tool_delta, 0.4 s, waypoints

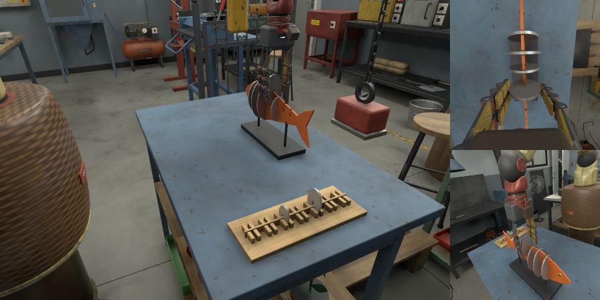R 145 274 860, 0 100 0, 92 1 39, 60. Base. Camera 459, -2 50 87, 100 3 0

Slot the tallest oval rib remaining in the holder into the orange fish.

R500500537500500501487 B500500500
